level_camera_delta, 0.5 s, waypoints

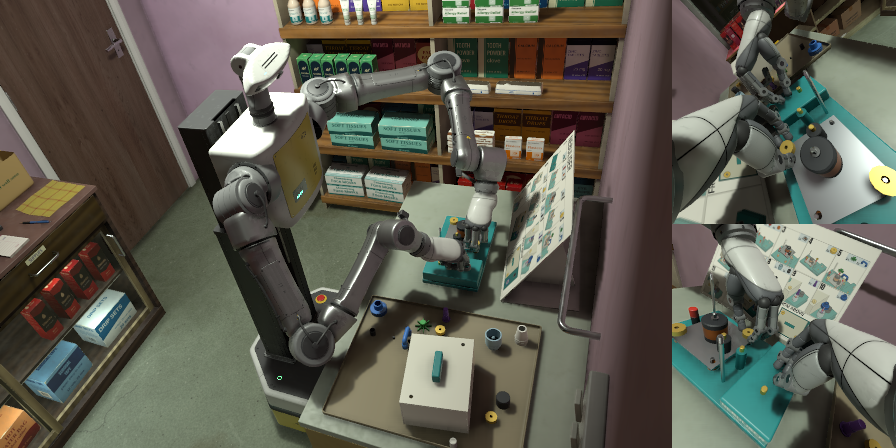R 123 1106 1058, 13 96 26, 98 -9 -15, 5, tips 17 39 135, 26 61 136, 7 60 135, -11 43 71. L 202 1115 1142, 0 100 0, 41 0 91, 18, tips 16 -34 133, 26 -69 135, 6 -69 134, -11 -44 68. Base. Camera 1168, -12 65 75, 98 18 0

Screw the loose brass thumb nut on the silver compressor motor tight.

R502502500500500502516t499494501i500500500m501520507r500500499 L500501500500500500485t500493499i499506499m500502500r500499494 B500500500
